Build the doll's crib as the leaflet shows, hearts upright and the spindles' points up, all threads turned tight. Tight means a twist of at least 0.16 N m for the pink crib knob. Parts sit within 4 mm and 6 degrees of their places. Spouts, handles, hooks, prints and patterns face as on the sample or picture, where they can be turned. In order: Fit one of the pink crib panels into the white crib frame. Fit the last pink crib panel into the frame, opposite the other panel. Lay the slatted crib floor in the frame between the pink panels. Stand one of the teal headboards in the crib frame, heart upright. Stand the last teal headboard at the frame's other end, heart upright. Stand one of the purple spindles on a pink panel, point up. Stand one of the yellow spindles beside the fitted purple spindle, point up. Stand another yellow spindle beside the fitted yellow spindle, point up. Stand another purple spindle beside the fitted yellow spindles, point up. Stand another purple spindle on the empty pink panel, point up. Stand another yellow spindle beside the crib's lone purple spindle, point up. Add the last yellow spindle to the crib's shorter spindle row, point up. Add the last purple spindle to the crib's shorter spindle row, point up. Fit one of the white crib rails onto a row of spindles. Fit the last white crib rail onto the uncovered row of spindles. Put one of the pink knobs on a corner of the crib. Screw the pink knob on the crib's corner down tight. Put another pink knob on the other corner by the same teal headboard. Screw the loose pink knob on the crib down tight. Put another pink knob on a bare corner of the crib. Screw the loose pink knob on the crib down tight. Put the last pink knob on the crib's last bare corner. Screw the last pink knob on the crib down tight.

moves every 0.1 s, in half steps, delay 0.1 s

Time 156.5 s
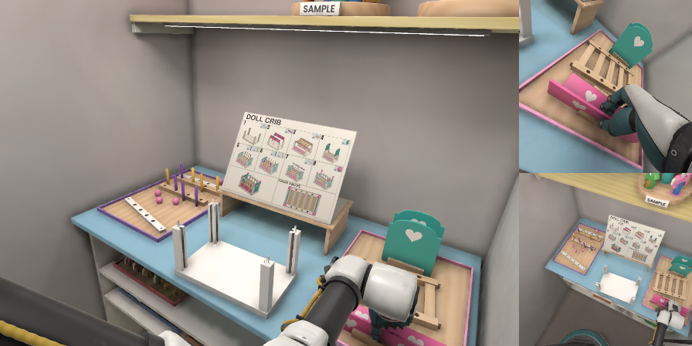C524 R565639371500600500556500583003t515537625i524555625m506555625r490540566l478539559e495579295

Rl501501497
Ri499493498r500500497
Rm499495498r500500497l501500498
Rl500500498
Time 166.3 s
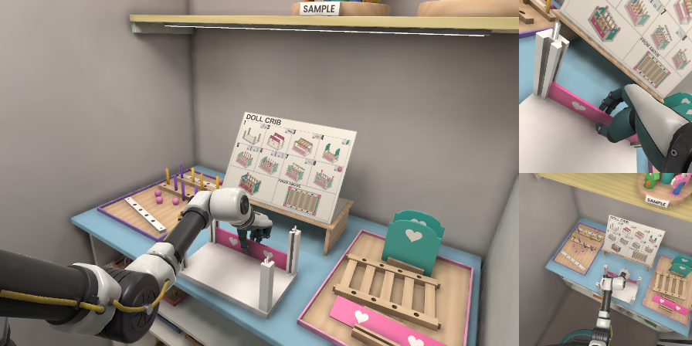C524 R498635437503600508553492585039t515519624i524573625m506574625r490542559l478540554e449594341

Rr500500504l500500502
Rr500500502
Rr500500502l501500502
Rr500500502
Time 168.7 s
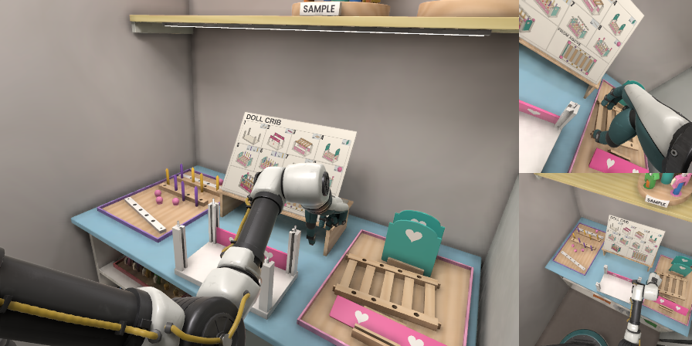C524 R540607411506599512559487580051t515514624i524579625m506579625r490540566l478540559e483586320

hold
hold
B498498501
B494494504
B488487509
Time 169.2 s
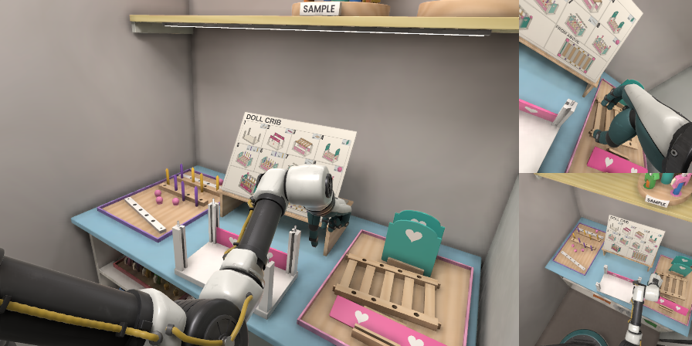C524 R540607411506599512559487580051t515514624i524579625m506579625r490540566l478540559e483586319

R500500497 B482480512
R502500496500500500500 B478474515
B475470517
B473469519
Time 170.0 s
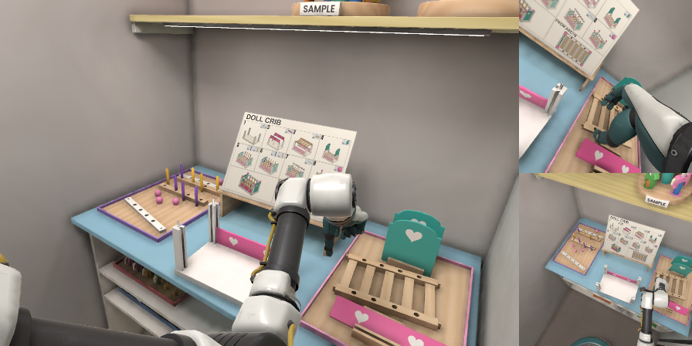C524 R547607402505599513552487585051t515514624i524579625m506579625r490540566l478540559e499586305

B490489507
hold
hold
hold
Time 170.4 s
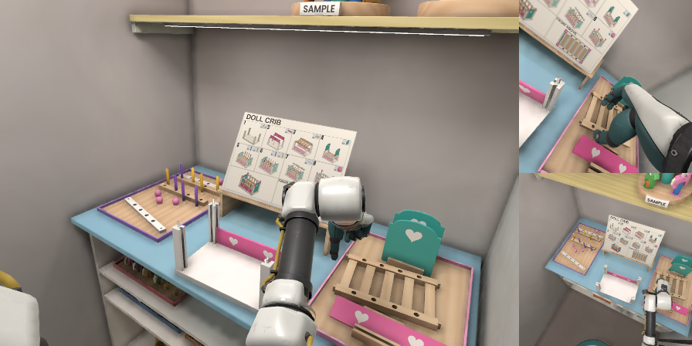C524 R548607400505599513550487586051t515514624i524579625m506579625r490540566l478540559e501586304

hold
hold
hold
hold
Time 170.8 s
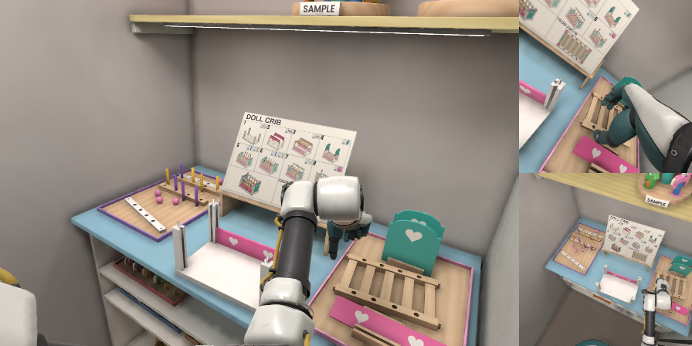C524 R548607400505599513550487586051t515514624i524579625m506579625r490540566l478540559e501586304

R500502497
R520506483
R543514467498500501500
R567522450496502501500
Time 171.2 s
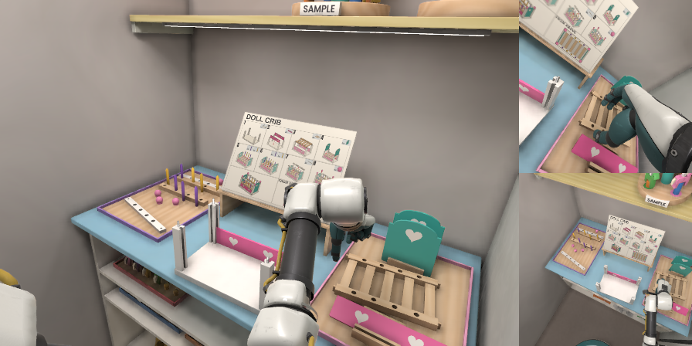C524 R552608398505599512550487586051t515514624i524579625m506579625r490540566l478540559e503585301

R581530438492504503500
R587532429492504503500
R586536427492504503500
R583538424491506504500
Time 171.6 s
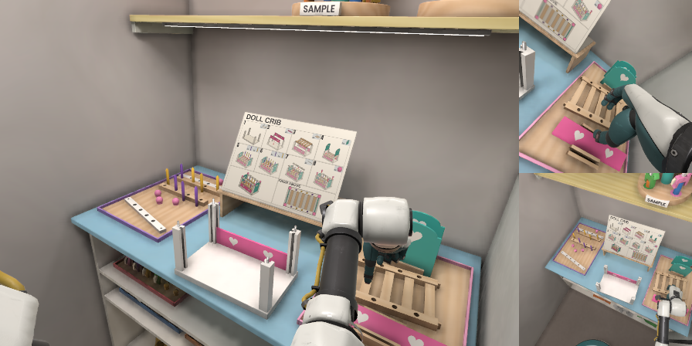C524 R568614385503600507552493585051t515514624i524579625m506579625r490540566l478540559e512579293

R578542427491506504500
R567548435492506503500
R552556449494506502500
R532554465496504501500
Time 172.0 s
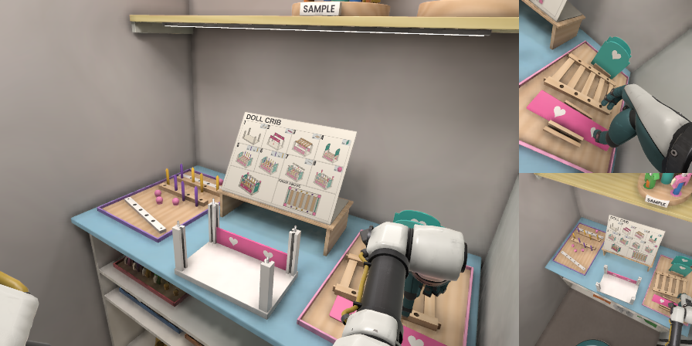C524 R582623372500600502556499583051t515514624i524579625m506579625r490540566l478540559e516576290

R516546481497502500500
R505528494497500500500
hold
hold
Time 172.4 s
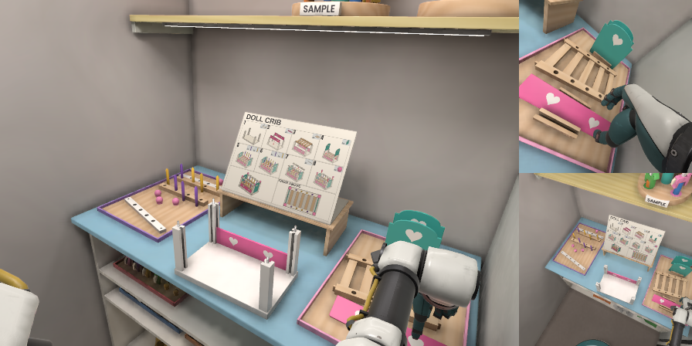C524 R584630369500600500556500583051t515514624i524579625m506579625r490540566l478540559e515576292

hold
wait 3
R496522498
R496540498
R496550498
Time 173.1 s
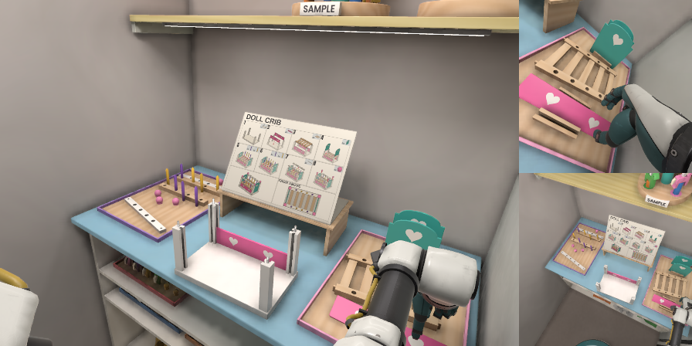C524 R584632369500600500556500583051t515514624i524580625m506579625r490540566l478540559e514577293

R500544500
R499540498
R499534498
R495522493
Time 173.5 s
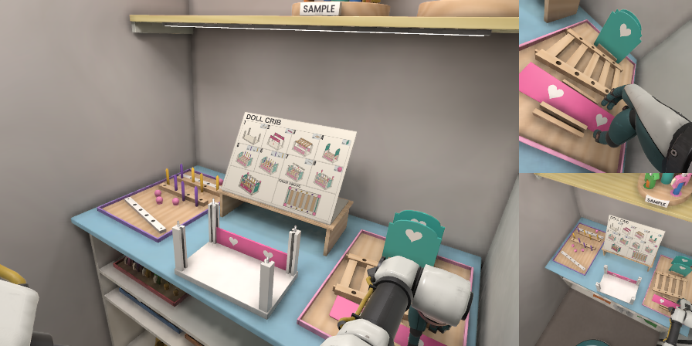C524 R584640369500600500556500583051t515514624i524580625m506579625r490540566l478540559e511578298

R491510491
R491498487
R491492487
R492488489
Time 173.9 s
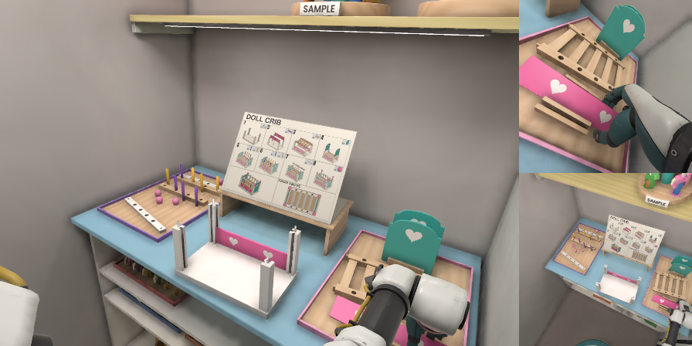C524 R583642367500600500556500583051t515514624i524580625m506579625r490540566l478540559e512580294

R491486491
R493486490i499499500
R490488490
R491490487
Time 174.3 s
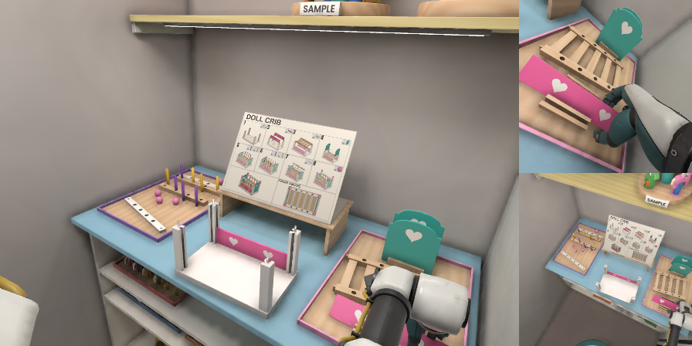C524 R582639366500600500556500583051t515514624i524580625m506579625r490540566l478540559e513580288

R491492487i500499500
hold
R495500496
R497500500
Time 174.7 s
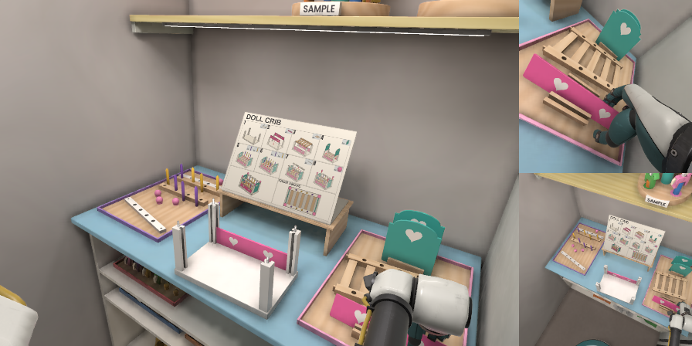C524 R581638364500600500556500583051t515514624i523580625m506579625r490540566l478540559e514580284

hold
hold
Rt500512500i500488500m500489500
hold
Rt500512500i500488500m500489500
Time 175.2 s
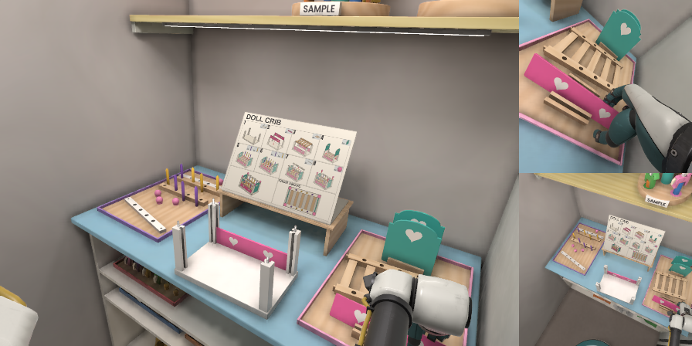C524 R581638364500600500556500583041t515519624i524574626m506574625r490540566l478540559e514580284

Rt500509500i500494500m500496500
Rt500502500i500495500m500496500
Rt500503500m500496500
Rt500501500m500499500
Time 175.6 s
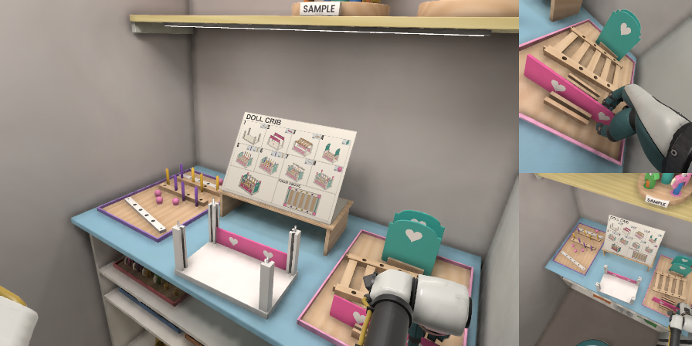C524 R581638364500600500556500583023t515528624i524565626m506566625r490540566l478540559e514580284

Rt501506499i500496499m500498500r500500498l501500499
Rt500501500i500498500r500500499l500499500
Rt501505499i500497499m500496499r500500499l500500499
Rt500499500i500502500m500499500r500500501l500500501
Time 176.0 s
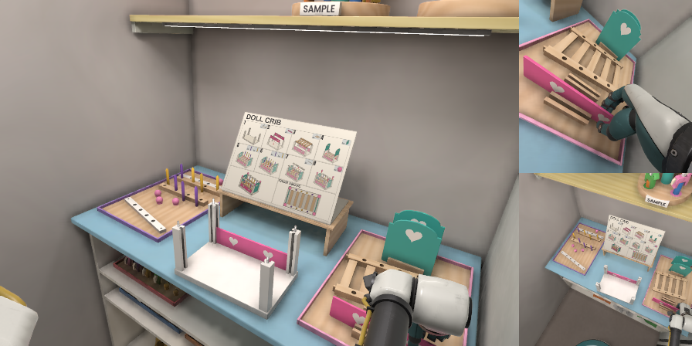C524 R581638364500600500556500583017t515531624i524562625m506564625r490540565l479539559e514580284

hold
Rm500501501
Rt500499501
R492500503
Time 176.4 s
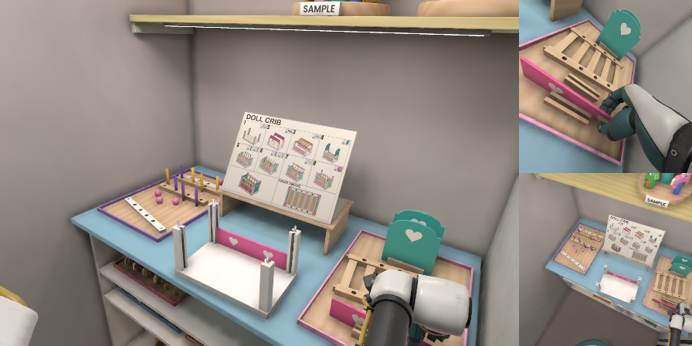C524 R581638364500600500556500583018t515531624i524563625m506563625r490540566l479539560e514580284

R481500511
R473500517
R471500521
R469502519
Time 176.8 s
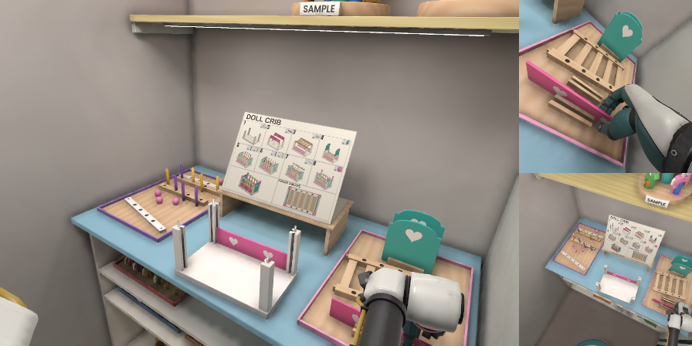C524 R578638366500600500556500583018t515531625i524563625m506563625r490540566l479539560e513581284

R468502520
R469502519
R469500519
R479500515
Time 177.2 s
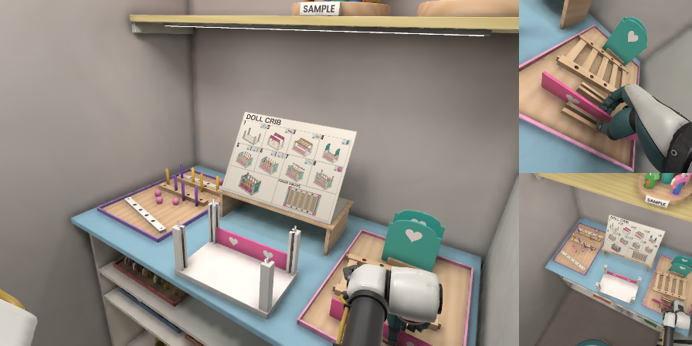C524 R572638370500600500556500583018t515531625i524563625m506563625r490540566l479539560e510584286

R487500506
hold
hold
hold
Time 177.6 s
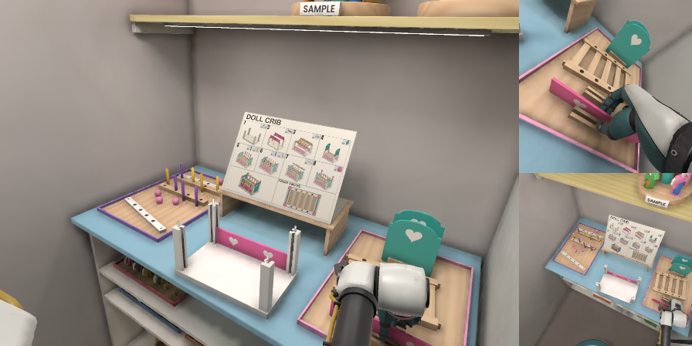C524 R570638371500600500556500583018t515531625i524563625m506563625r490540566l479539560e510584286

hold
R498502501500502500500t500506500i500496500m500495500
R500504503500504500500
R500504503t500506500i500496500m500495500
Rt500506500i500495500m500494500
Rt500505500m500495500
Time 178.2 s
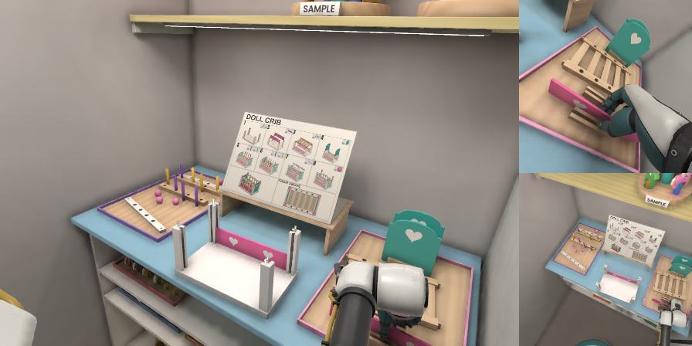C524 R570639372500600500558500582008t515537625i524559625m506558626r490540566l479539560e509585287

Rt500506500i500495500m500494500
Rt500501499i500495500m500500499
Rt500504499i500499500m500498499
Rt500509497i499498499m500496498r500500499l500500499
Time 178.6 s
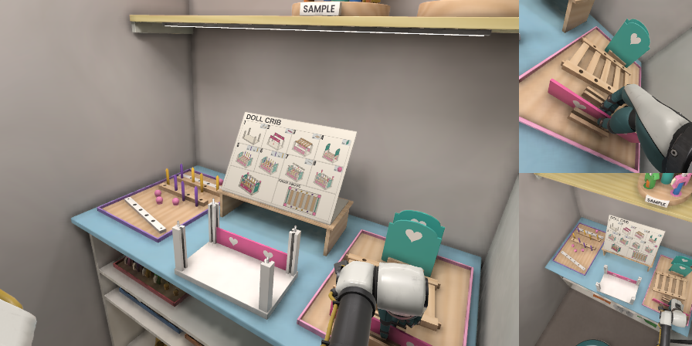C524 R570639372500600500558500582003t515538625i524555626m506556626r490540566l479539560e509585287

R499498498t501515495i499496498m500493497r500500497l500500497
R497484500t501517494i498494497m499492496l501500497
R497466500r500500497
R497450500t501515495r500500497l501501498
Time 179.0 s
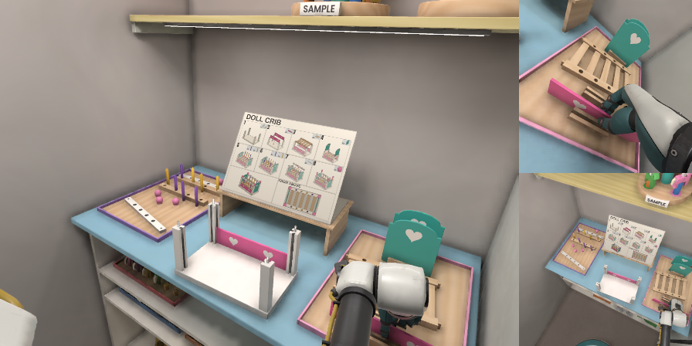C524 R570637372500600500558500582001t515540625i524556625m507556626r490540563l479539557e510584286

R499450498l500500498
R499466498r500500497l500500498
R497486500i499493498r500500497l500500498
hold
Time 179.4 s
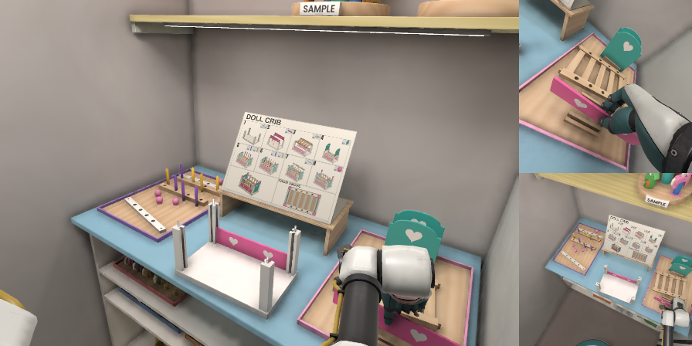C524 R570629372500600500558500582001t515540625i523556625m506555626r490540560l479540555e513581284

Rr500501497l500501498
hold
hold
Rr500501499l500501498
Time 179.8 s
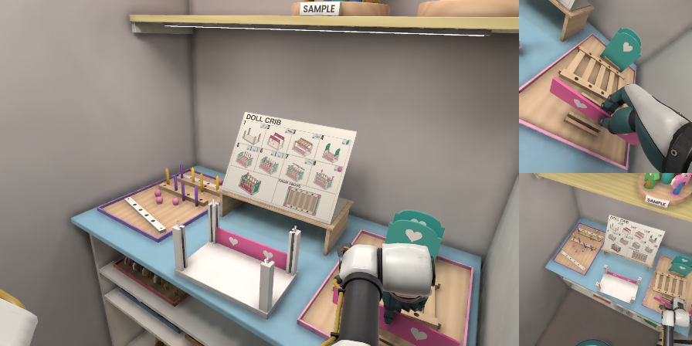C524 R570629372500600500558500582001t515540625i523556626m506555626r490541557l478541552e513581284

R500500500
hold
R500500500i499493497r499501499
hold
hold
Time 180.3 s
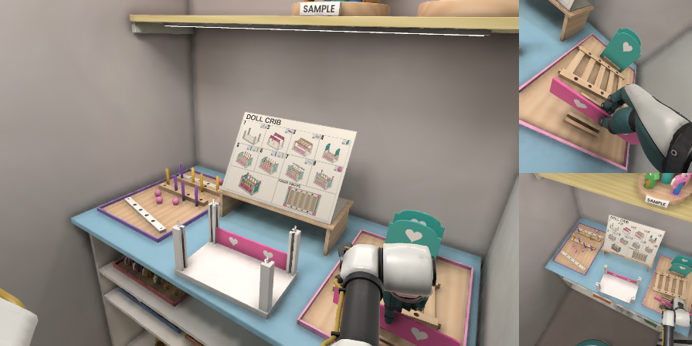C524 R570629372500600500558500582001t515540625i524556625m506555626r490542556l478542551e513581284

R490476503
R480452509
R458432520502498499500
R436430531
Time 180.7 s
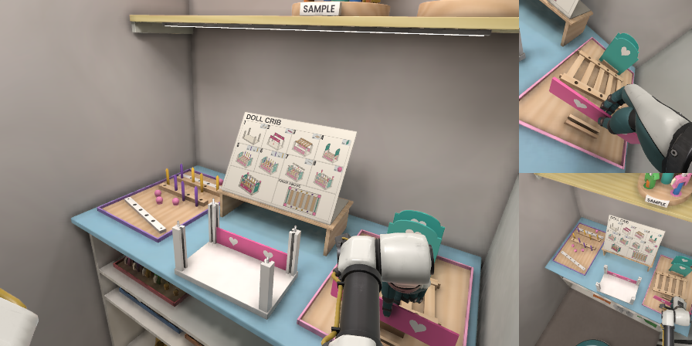C524 R567621374500600500558500582001t515540625i524556625m506555626r490542556l478542551e514580283

R417434539501496502500
R406442544501496502500
R405450545501496502500
R405456545503496500500
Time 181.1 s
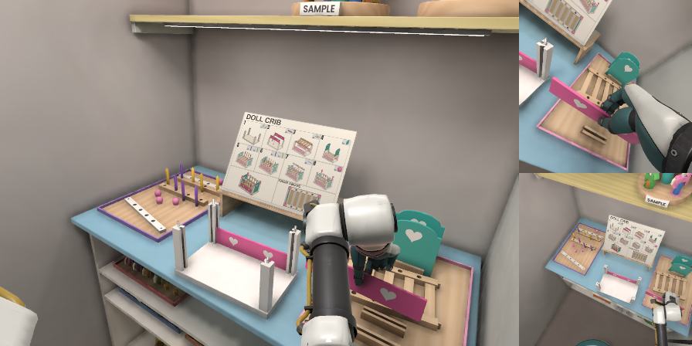C524 R550610382500600501556499583001t515540625i524556625m506555626r490542556l478542551e510583288

R400460546
R399462547501496502500
R398466546500496500500
R398468543500494500500
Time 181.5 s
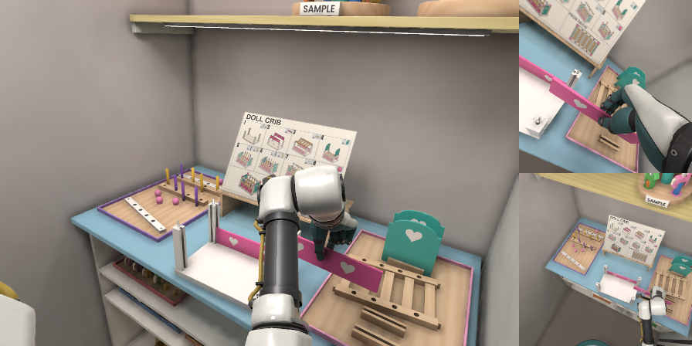C524 R531602391499600502554498584001t515540625i524556625m506555626r490542556l478542551e498590300

R395474542
R394474541500496500500
R392480538500496500500
R391482533502494499500
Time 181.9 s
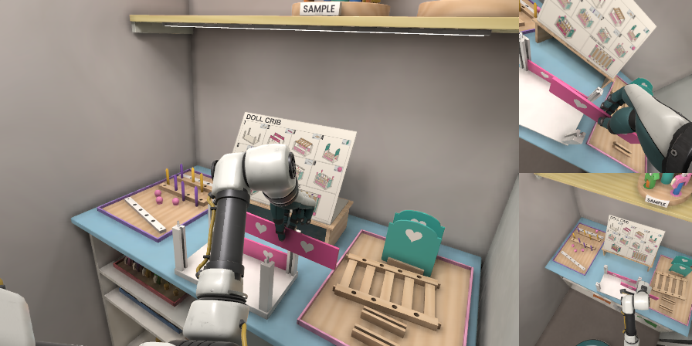C524 R511597399499600502551498586001t515540625i524556625m506555626r490542556l478542551e480594313

R387488531
R392492528500496500500
R405496521500496500500
R423500516500496500500
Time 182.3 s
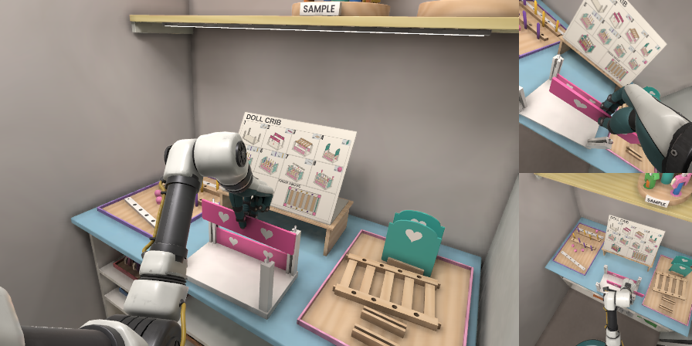C524 R490595405499600503549498587001t515540625i524556625m506555626r490542556l478542551e459595321

R444504510
R460506506500498500500
R473510504500498500500
R480514502
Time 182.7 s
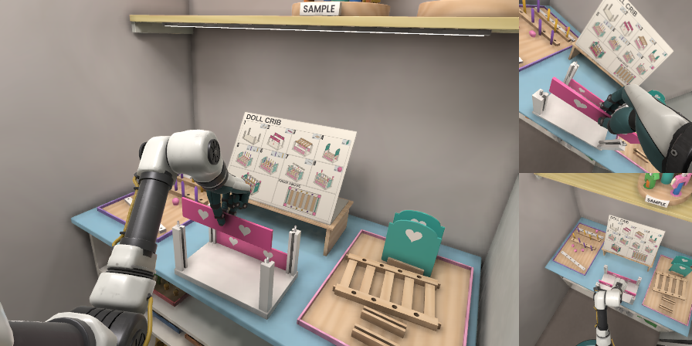C524 R482596406500600503547498588001t515540625i524556625m506555626r490542556l478542551e450595322

R487512499
hold
R499502498
hold
hold
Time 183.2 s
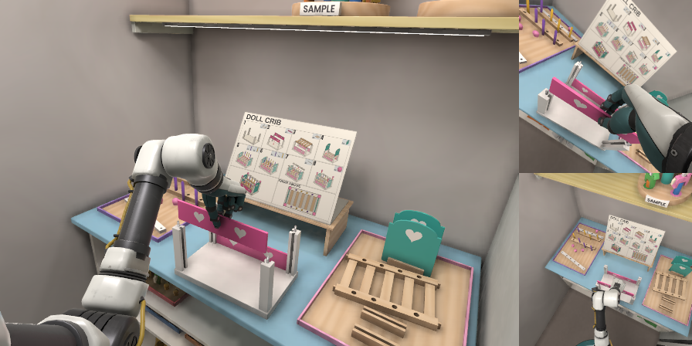C524 R480598407499600503547498588001t515540625i524556625m506555626r490542556l478542551e449595322

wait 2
R497512500498500497500
R496522498495502493500
R496526498
R496520498
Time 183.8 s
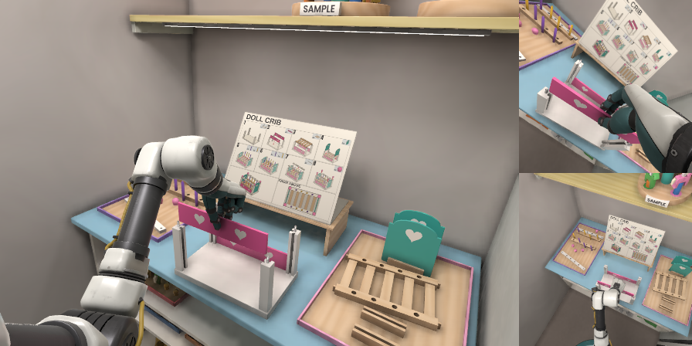C524 R480600406502600501548498588001t515540625i524556625m506555626r490542556l478542551e447596321

R496514498499500498500
hold
R497506500
hold
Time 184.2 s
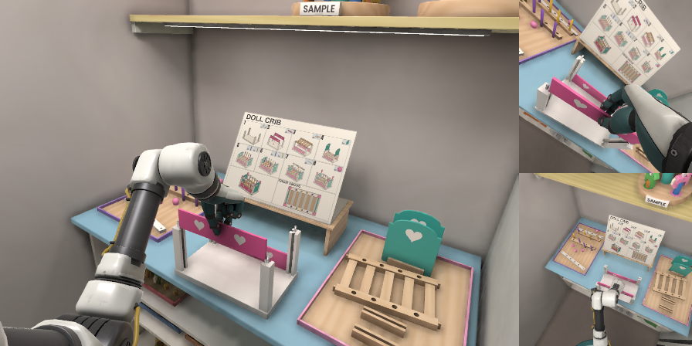C524 R480602406503600500548499588001t515540625i524556625m506555626r490542556l478542551e447596320

R500506503
R501504504499500498500
R498504504
R496504501
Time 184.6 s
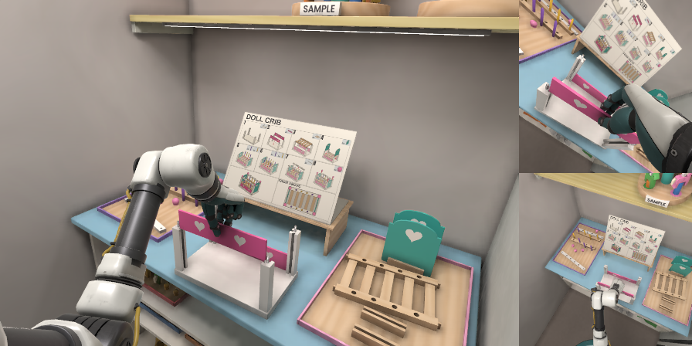C524 R480603407503600499548499588001t515540625i524556625m506555626r490542556l478542551e447596321

R493504497
R495504496501500502500
R497504495
R499504496501500502500
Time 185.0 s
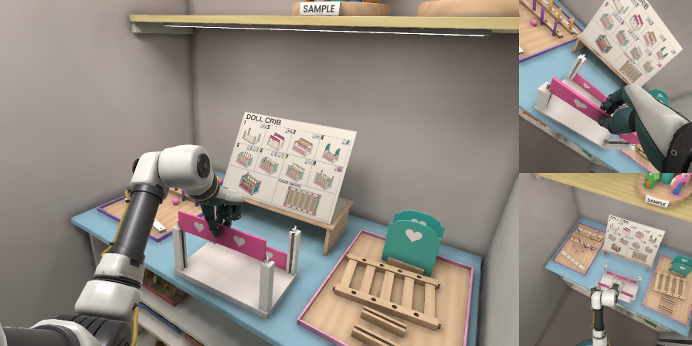C524 R480604407503600500548499588001t515540625i524556625m506555626r490542556l478542551e447596320

R500504500501500502500
R502504503
R501504502501500502500
R500504497
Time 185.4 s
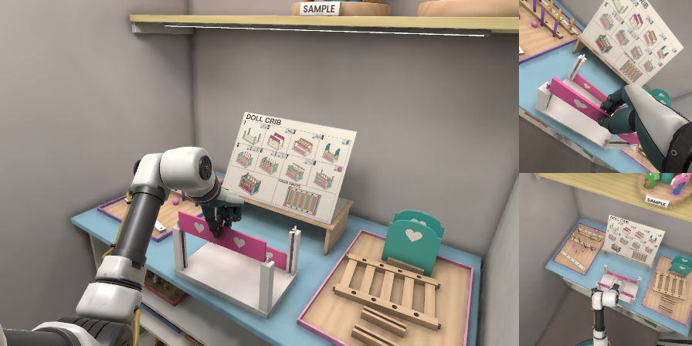C524 R480605407502600500548499588001t515540625i524556625m506555626r490542556l478542551e447596320

R499506496
R498510497
hold
hold
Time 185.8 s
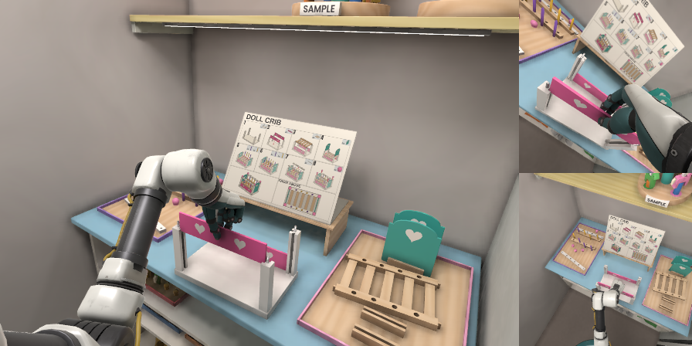C524 R480606407501600501548499588001t515540625i524556625m506555626r490542556l478542551e447597319

hold
R499514498501500502500
R499530498
R499550498501500502500
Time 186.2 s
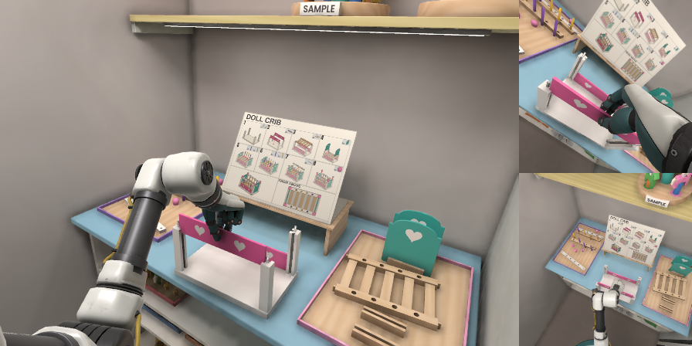C524 R480608407500600501548499588001t515540625i524556625m506555626r490542556l478542551e448598318

R499560498
R499568498
R499570498
R499568498
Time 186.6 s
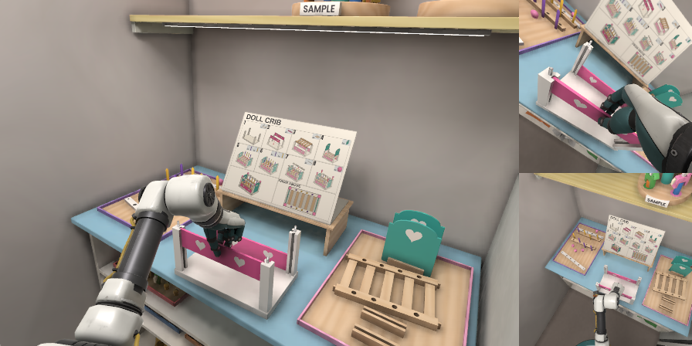C524 R480621407500600501548499588001t515540625i524556625m506555626r490542556l478542551e448601313

R499566498
R499560498
R499550498
R497538500
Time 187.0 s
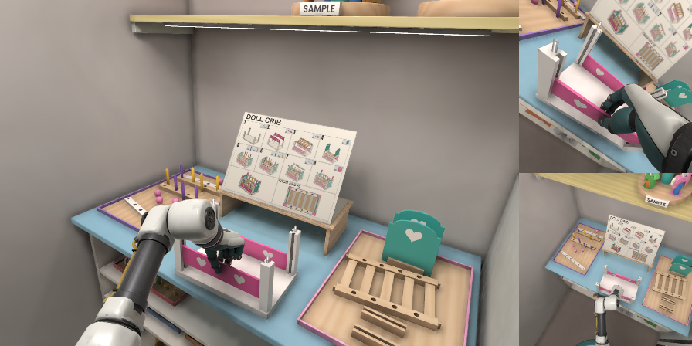C524 R480632406500600501548499588001t515540625i524556625m506555626r490542556l478542551e448603310

R498524501
hold
R499504498
Ri498492497m500493497r500501500
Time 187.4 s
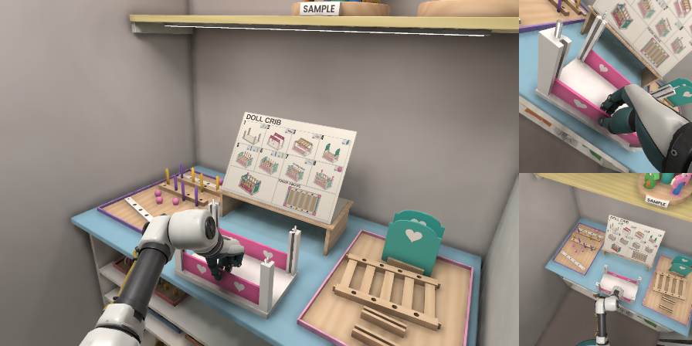C524 R480635407500600501548499588001t515540625i524556625m506555626r490542556l478542551e448603309

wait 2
Rt501507498i500496499m500496499
Rt500499500i501500500m499500500r500499500
Rt500498500i500502500m499502500
Rt500496500i500504500m499504500
Rt500489499i501511500m500511499r500499502l500499501
